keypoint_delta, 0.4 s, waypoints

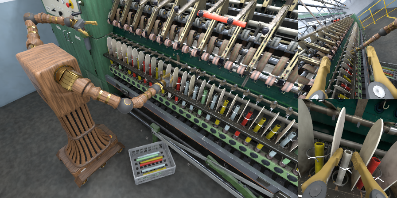R 163 775 1055, 61 3 79, 79 0 -61, 26. L -421 445 1188, 89 7 -45, -45 34 -83, 100. Camera 1683, -1 70 72, 100 2 0

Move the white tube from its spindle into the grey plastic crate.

R501499501519501484479501515 L500500500
